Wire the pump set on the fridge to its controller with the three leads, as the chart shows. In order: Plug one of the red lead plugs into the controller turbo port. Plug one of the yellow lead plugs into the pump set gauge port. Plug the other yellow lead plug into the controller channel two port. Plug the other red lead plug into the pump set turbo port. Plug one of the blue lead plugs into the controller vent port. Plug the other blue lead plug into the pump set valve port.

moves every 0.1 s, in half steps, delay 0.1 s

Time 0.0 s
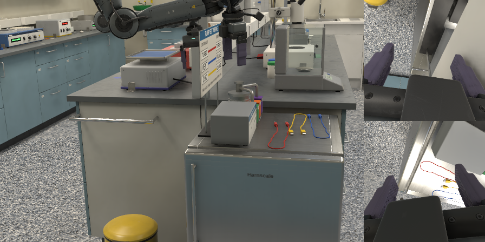C515 R540559649504600508468494594094e451523645 L512577742506599491598493482094e421528767

hold
R499502499
R497508492496498499500
R494520480491496497500
R489536468487492496500
R480550457483488495500
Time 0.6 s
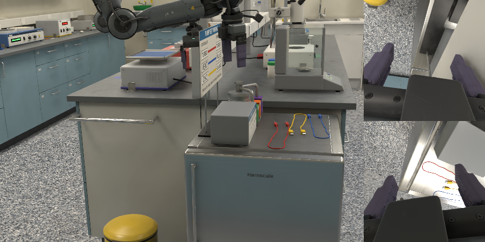C515 R539561647505600505466497594094e450524644 L512577742506599491598493482094e421528767

R473558444476484494500
R465568432470478494500e450514454
R455574422464472494500e442512448
R442576416460468496500e430510446
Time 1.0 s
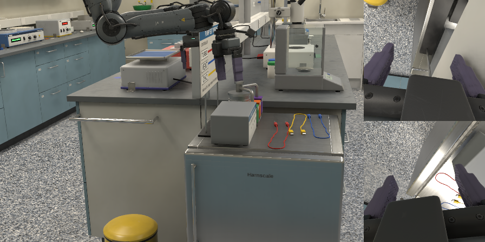C515 R535571637509599491457512589094e441527636 L512577742506599491598493482094e421528767

R430578410458462499500
R420574407455456502500e413498438
R409568407452450505500e409490434
R398560410451446509500e406480431
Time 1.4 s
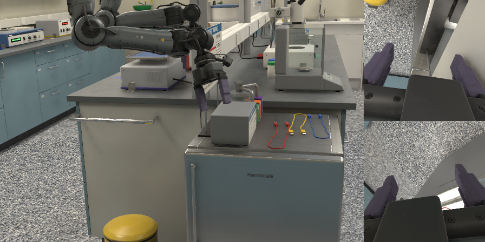C515 R521589618517592464436538567094e424528623 L512577742506599491598493482094e421528766

R388550415451440512500e407470430
R381540422450436516500e407458430
R375530432450432519500e413448432
R372516444453430519500e418440432
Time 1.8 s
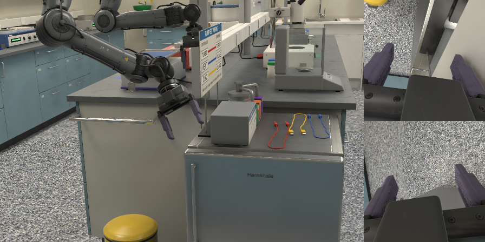C515 R494602596535573442412547507094e403522607 L512577742506599491598493482094e421528766

R368506454455430521500e427432435
R366498465460432523500e438428440
R365496475468436520500e449424444
R362496484478442518500e460424449
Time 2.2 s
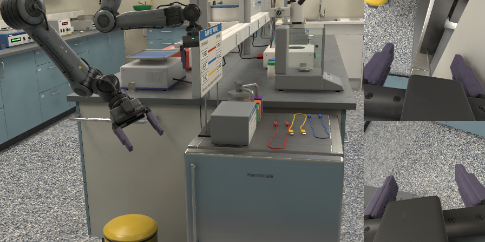C515 R465604585556560443419525447094e387507592 L512577742506599491598493482094e421528766

R367490488485446519500e470424453
R372482493489450517500e480426457
R380476494493454516500
R389474495496458516500
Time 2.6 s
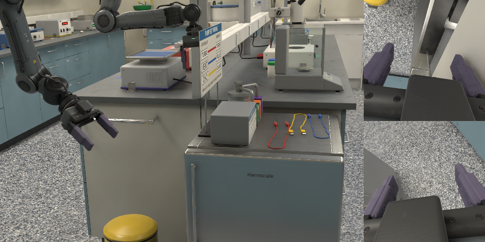C515 R435601582568563462447507415094e380490582 L512577742506599491598493482094e421528766

R404472495498464514500
R421474497499472513500
R438478499500478511500
R455482499502484507500
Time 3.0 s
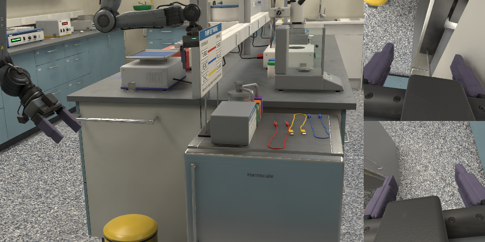C515 R413595581569570481473500404094e378477576 L512577742506599491598493482094e421528766

R473488497502490504500
R489496500
hold
hold
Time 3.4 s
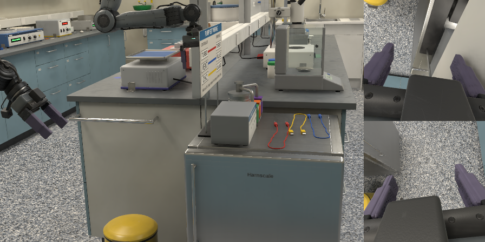C515 R406592581567573487481500402094e379473574 L512577742506599491598493482094e421528767

hold
hold
B500500502
B501499507
B502498513
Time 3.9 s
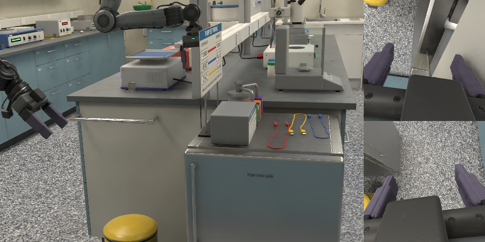C515 R407592581568573487481500402094e379473574 L512577743506599491598493482094e420528767

B503498520
B504498526
R500500500 B505497532
B506496538
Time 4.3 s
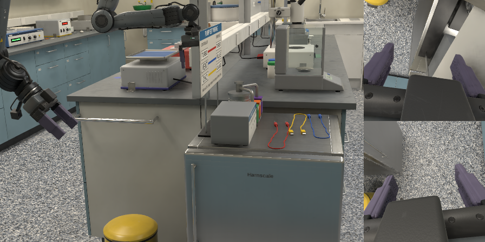C515 R417592579568573492488500401094e388473571 L511577747506599492599493489094e418528765

B507495544
B508495549
B508494553
B509494558
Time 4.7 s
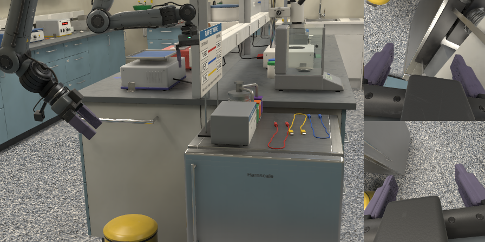C515 R438592577569573501502500400094e409473565 L507577757508599493600493503094e413528762

B510494563
B511493567
B511493570
B511493574
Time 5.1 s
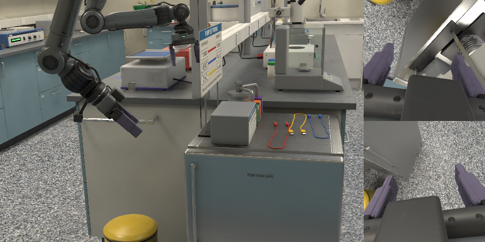C515 R467592579567573515522500402094e440473561 L500577769509599494597493523094e407528756

B512492576
B512492578
B513492580
B513492582
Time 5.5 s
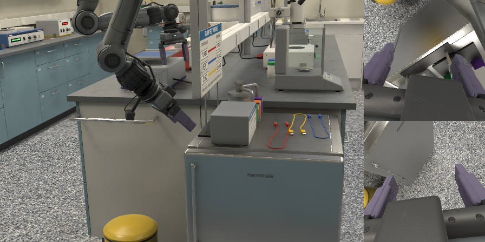C515 R501592589562573531544500410094e479473566 L488577781510599496589493545094e401528746

B513492583
B513492583
B513492583
B513492583
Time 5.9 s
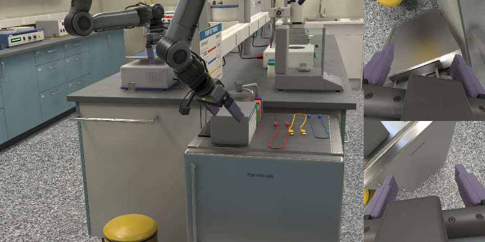C515 R534592609552573545566500425094e518473580 L472577791511599499574493566094e397528735

B513492581
B513492580
B512492578
B512492576
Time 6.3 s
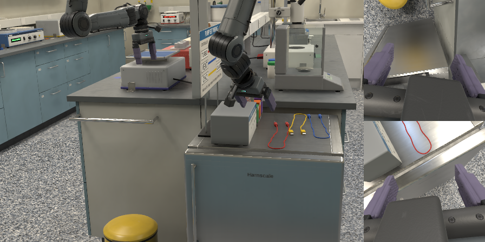C515 R560592636539573557582500443094e552473604 L454577797510599502555493583094e396528724

B511492572
B511493569
B510494565
B510494561
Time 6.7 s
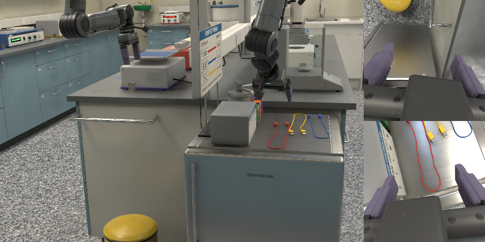C515 R577592664525573564593500463094e577473632 L438577798510599504536493593094e397528713

B509494557
B508494552
B507495547
B506496541
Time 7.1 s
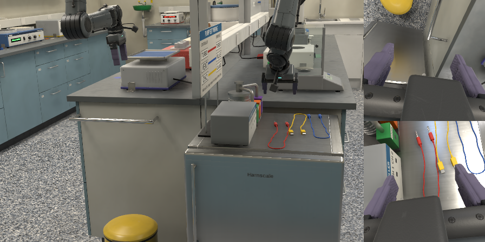C515 R586592688514573567598500479094e591473658 L426577796509599506519493598094e400528706

B505497535
B505497530
B504497524
B503498517
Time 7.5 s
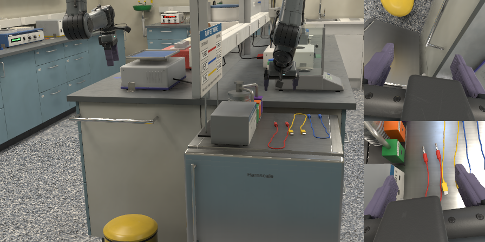C515 R589592704507573568599500490094e598473675 L418577794508599507509493599094e402528701

B501499511
hold
hold
hold
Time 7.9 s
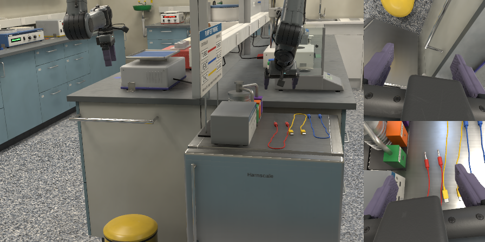C515 R589592708505573569600500493094e600473681 L417577793508599507506493600094e403528700

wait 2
R500502500 L500502500
R500512500e500512500 L500512500e500512500
R500526500e500528500 L500528500e500528500
R500540500e500540500 L500540500e500538500
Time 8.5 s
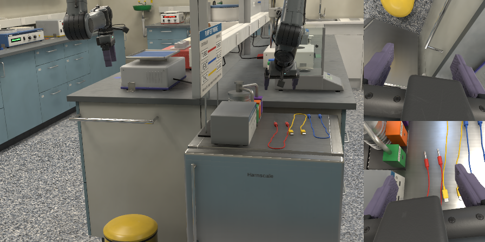C515 R589594707505573569600500493094e599474681 L417578794508599507506493600094e403529700

R500550500e497548497 L500548500e501540499
R500550500e497548497 L500548500e501540499
R499542501e500540500 L500542500e500540500
R500538500e500538500 L500540500e500540500
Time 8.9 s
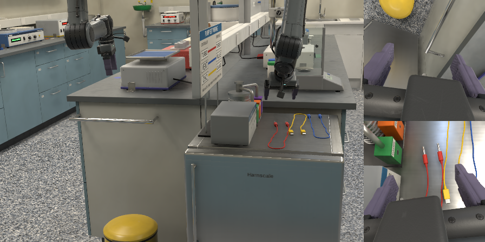C515 R589604707505573569600500493094e599484680 L417588794508599507506493600094e403538700

R500540500e500540500 L500540500e500540500
R499538499e501538501 L500538500e500540500
R500538500e501538501 L500538500e500540500
R501534501e501534501 L500534500e500540500
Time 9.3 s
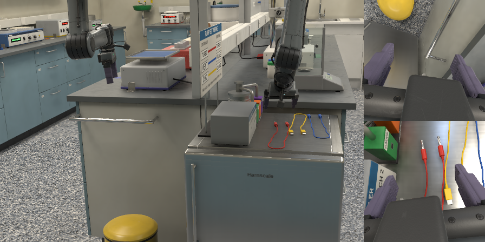C515 R589613707505573569600500493094e599493680 L417597794508599507506493600094e404547700

R500524500e504526504 L500524500e497538500
hold
hold
L500500500
